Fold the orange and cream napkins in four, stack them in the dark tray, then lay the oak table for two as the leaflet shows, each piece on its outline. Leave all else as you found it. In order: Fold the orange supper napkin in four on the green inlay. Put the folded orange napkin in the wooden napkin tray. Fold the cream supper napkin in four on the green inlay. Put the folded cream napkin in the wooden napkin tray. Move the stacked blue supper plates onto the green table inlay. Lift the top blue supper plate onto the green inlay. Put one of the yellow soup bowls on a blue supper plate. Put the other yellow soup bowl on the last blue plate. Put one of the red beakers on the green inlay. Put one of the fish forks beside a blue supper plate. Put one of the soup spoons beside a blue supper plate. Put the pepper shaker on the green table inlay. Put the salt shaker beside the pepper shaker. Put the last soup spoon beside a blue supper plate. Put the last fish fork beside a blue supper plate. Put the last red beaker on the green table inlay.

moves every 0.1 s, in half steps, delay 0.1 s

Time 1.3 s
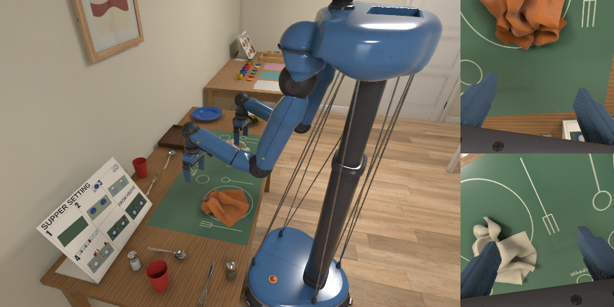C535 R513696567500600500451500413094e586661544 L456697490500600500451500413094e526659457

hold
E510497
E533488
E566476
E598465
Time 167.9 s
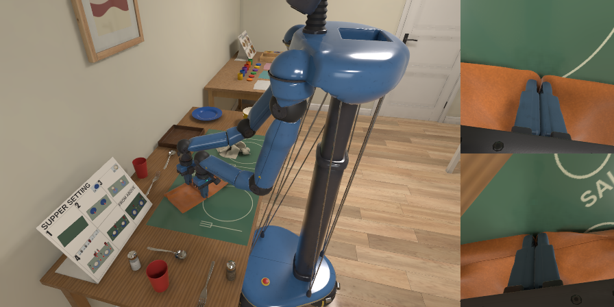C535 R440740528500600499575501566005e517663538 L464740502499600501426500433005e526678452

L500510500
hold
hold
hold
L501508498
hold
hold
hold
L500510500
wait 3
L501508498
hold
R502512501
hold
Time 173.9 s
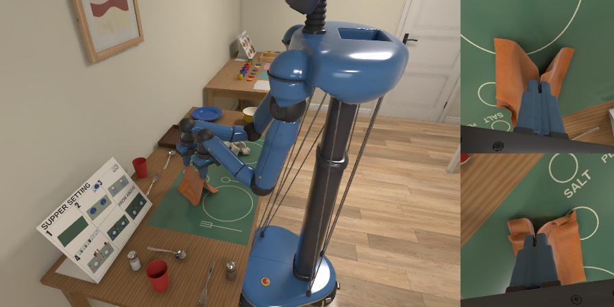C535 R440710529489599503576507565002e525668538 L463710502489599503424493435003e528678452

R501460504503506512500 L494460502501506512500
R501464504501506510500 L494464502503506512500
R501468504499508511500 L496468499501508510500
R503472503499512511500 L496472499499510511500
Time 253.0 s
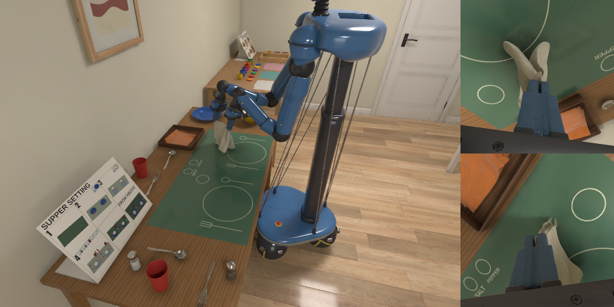C535 R474699632475597505583519553003e563669641 L496699603475597504417481447002e565679554

R501484510494522510500 L482484503493522512500
R503484510494524510500 L481484505493524510500
R501486510493524510500 L479484506493524510500
R499486513493522510500 L476486505494522510500
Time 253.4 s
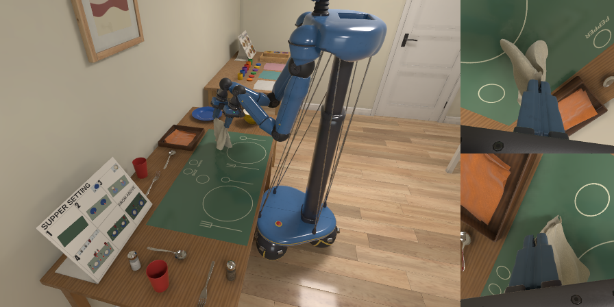C535 R474696634469595505588527538003e565671642 L492696604469595504412473462002e564679555

R501486512494522510500 L473486508494522510500
R501488512494522510500 L471488508493522512500
R502488514494522510500 L471490508493522512500
R502490516494522510500 L469488509494522510500
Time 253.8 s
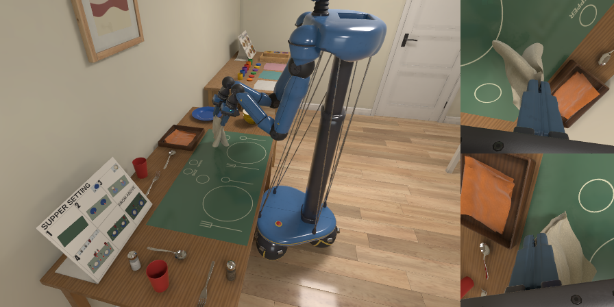C535 R474693637462592506591536521003e568672643 L486693605462592506409464479002e562678557

R502490516493522510500 L465488510494522510500
R502490516493522510500 L463490510493522512500
R503492518494522510500 L463492510493522512500
R501494518494522510500 L462492511494522510500
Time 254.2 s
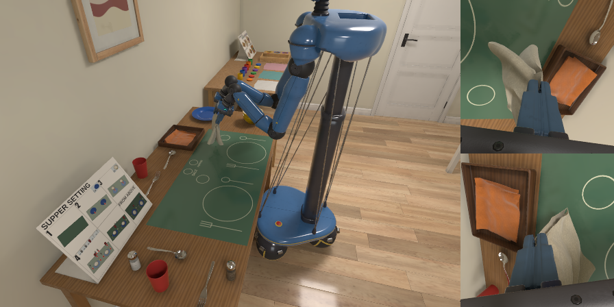C535 R475691641456589509590544501003e571673644 L478691608455589509411455499002e559677558

R502494520493522510500 L462494511494522510500
R504496520494522510500 L462496511493522510500
R503498518494520510500 L463496510494520510500
R501498512496516507500 L473496508496514507500
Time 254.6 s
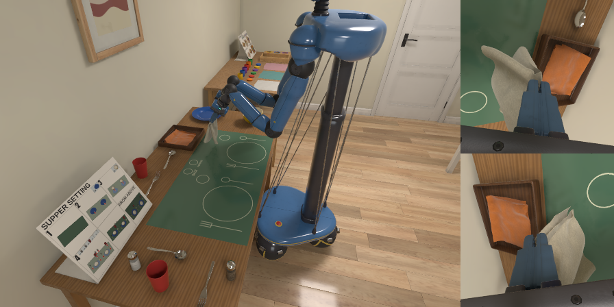C535 R475690645451586513585551483003e575675645 L469690610450586512416449516002e555676560

R502496508497510505500 L483498505497510505500
R503498503
L498500501
hold
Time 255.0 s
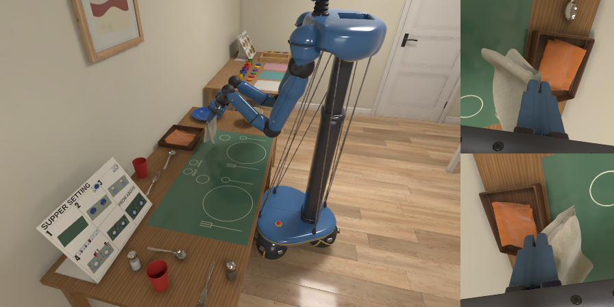C535 R475690647449585514582553477003e577675645 L465690611449585514418447522002e553676561

hold
R500500500
hold
B506500500
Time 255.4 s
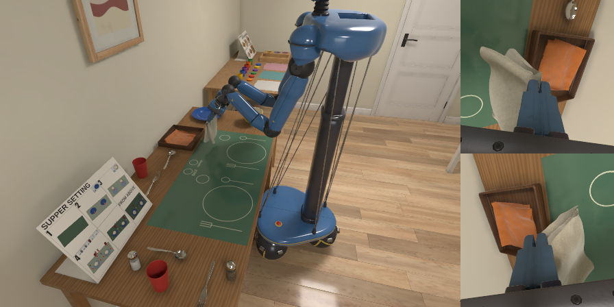C535 R475690647449585514582553477003e577675645 L465690611449585514418447522002e553676561

B515500500
B522500500
B523500500
B521500500
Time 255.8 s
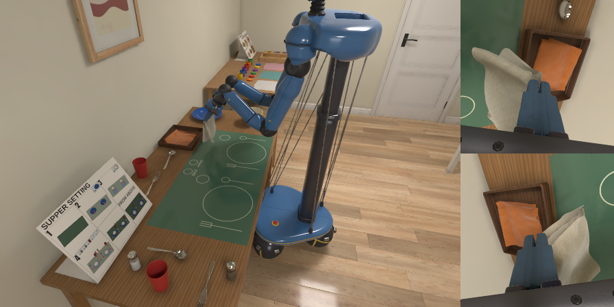C535 R469689649449585514582553477003e571675647 L459689613448584514419446522002e548676562

B515500500
B507500500
hold
hold
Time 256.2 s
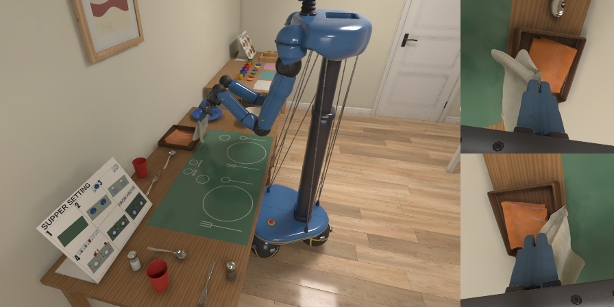C535 R463690651449585514582553477003e564675649 L453690615449585514418447522002e541676564

hold
hold
hold
hold
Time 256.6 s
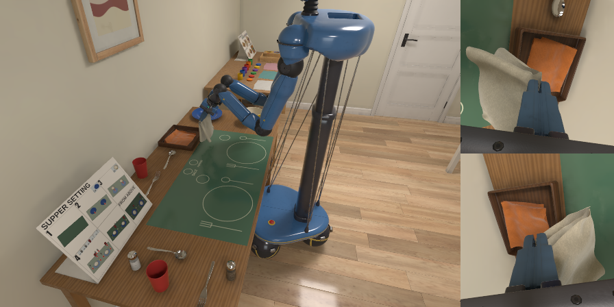C535 R464690650449585514582553477003e565675649 L454690615449585514418447522002e542676564

hold
hold
hold
hold
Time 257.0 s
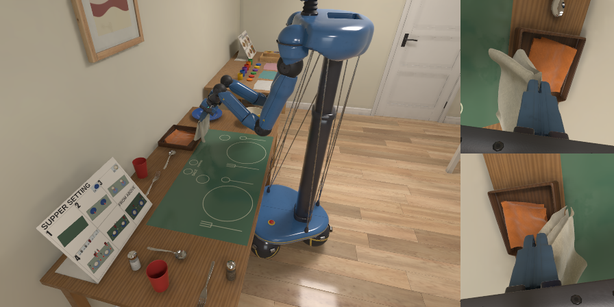C535 R464690650449585514582553477003e565675649 L454690615449585514418447522002e541676564

hold
hold
hold
hold
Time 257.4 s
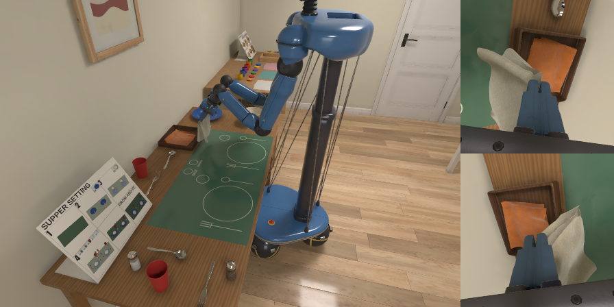C535 R463690650449585514582553477003e565675649 L453690615449585514418447522002e542676564

hold
hold
hold
hold
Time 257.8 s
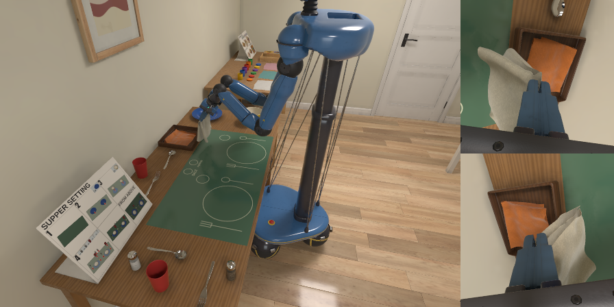C535 R463690650449585514582553477003e565675649 L454690615449585514418447522002e542676564

hold
hold
hold
hold
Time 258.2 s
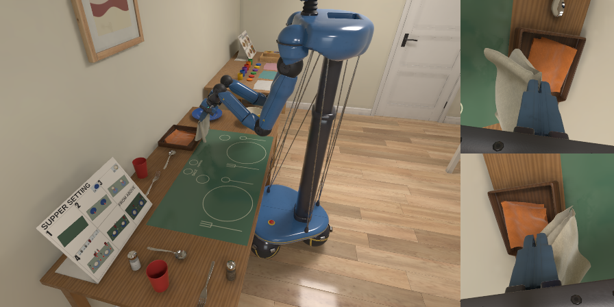C535 R463690650449585514582553477003e565675649 L453690615449585514418447522002e542676564

hold
hold
hold
hold
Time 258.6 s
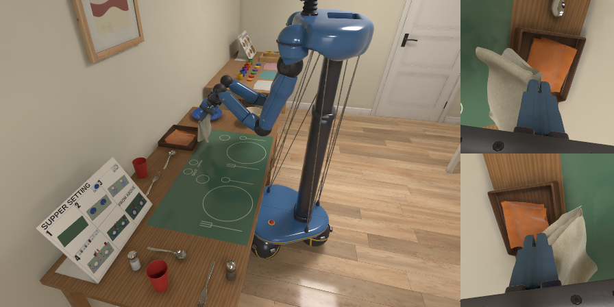C535 R463690650449585514582553477003e565675649 L453690615449585514418447522002e542676564

hold
hold
hold
hold
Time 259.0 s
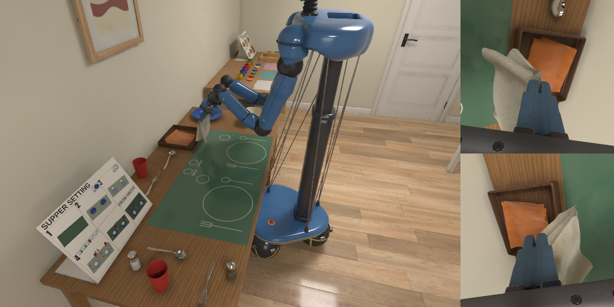C535 R463690650449585514582553477003e565675649 L453690615449585514418447522002e542676564

hold
hold
hold
hold
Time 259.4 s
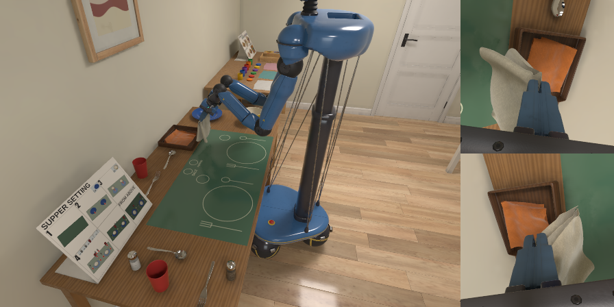C535 R463690650449585514582553477003e565675649 L453690615449585514418447522002e542676564

hold
hold
hold
hold
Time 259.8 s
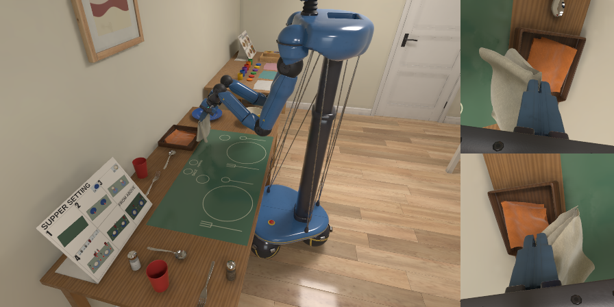C535 R463690650449585514582553477003e565675649 L453690615449585514418447522002e542676564

hold
hold
hold
hold
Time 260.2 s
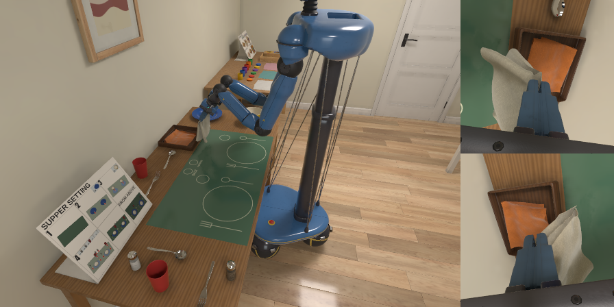C535 R463690650449585514582553477003e565675649 L453690615449585514418447522002e542676564

hold
hold
hold
hold
R498510501501500502500 L498510501501500502500
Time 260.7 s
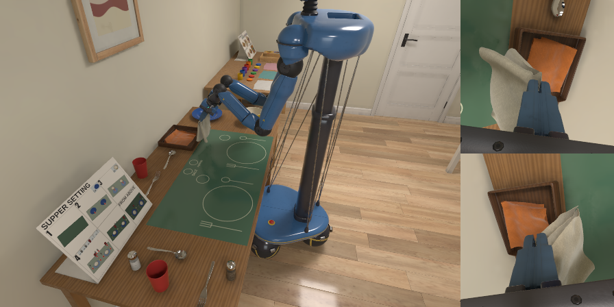C535 R463690650449585514582553477003e565675649 L453690615449585514418447522002e542676564

R496522501501500504500 L496522501501500504500
R496528501501500504500 L496526501501500504500
R496526501501500504500 L498526501501500504500
R496526501502500506500 L496526501499500504500
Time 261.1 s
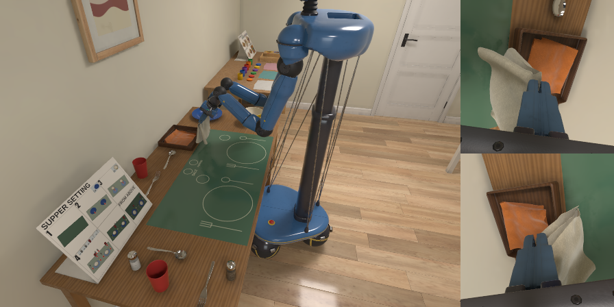C535 R463694651447584514581555478003e567676649 L453694615447584515419445522002e543676563

R496524501 L496524501499500504500
R499514502 L498514501
hold
R500500500
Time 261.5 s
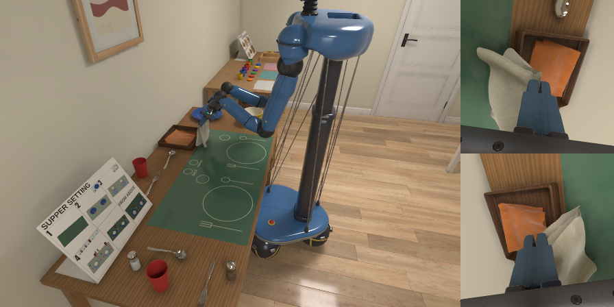C535 R462699651445582515579557478003e569677649 L452699615445582515421443522002e545677562

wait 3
R500498500
Re498508501 Le498508501
Re496516499 L499498498e496516501
R502496499e494520500 Le495520504
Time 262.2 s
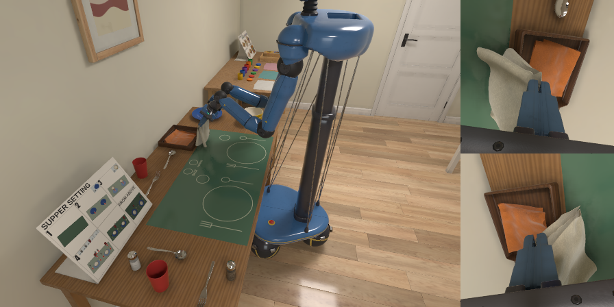C535 R462699651445582515579557478003e569677649 L452699615445582515421443522002e545678562

R500496500e491522498 Le493522504
Re489526499 L500498500e491526507
Re489528499 Le490528507
Re487530498 Le488530508
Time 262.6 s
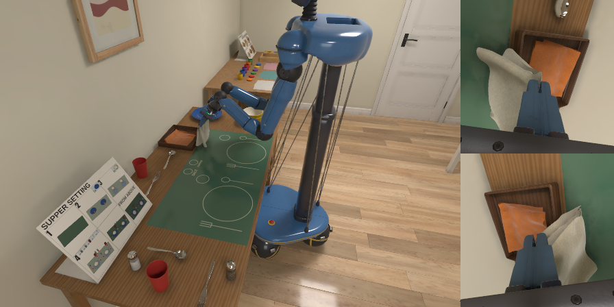C535 R462698651445582515579557478003e567682649 L452699615445582515421443522002e543683563

Re485532498 L500498500e486532510
Re483534499 Le486534510
Re483534499 Le484534511
Re481532497 Le484534511
